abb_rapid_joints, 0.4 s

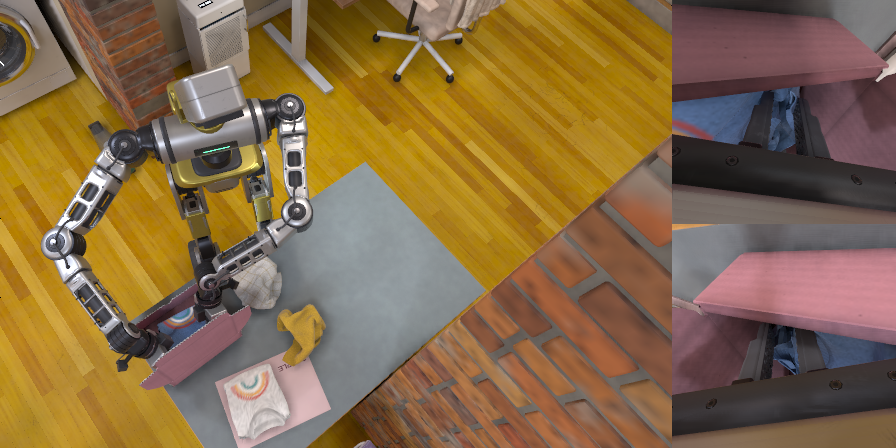R joints 67 50 -74 75 98 -58 -99, 572 -244 38, 28 46 -84, -83 -32 -45, 22. L joints 78 -8 -96 68 50 -67 12, 527 -141 39, 52 -15 -84, 83 32 45, 22. Torso joints 429. Base. Camera 921 -38 1546, -37 21 -90, 32 94 8
T_ROB_R: MoveAbsJ [67.2,49.6,-74.4,74.5,97.7,-58.4,-99.3], vmax, fine, tool0;
T_ROB_R: g_MoveTo 21.7;
T_ROB_L: MoveAbsJ [78.0,-7.8,-96.0,67.7,50.0,-67.4,11.9], vmax, fine, tool0;
T_ROB_L: g_MoveTo 21.9;
Set_torso [429.5];
Set_base [0.0,0.0,0.0];

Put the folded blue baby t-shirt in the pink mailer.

T_ROB_R: MoveAbsJ [67.5,51.5,-73.0,77.0,97.9,-57.8,-99.1], vmax, fine, tool0;
T_ROB_L: MoveAbsJ [79.8,-7.1,-95.8,70.4,48.8,-69.5,13.1], vmax, fine, tool0;
Set_base [-0.1,0.0,0.0];
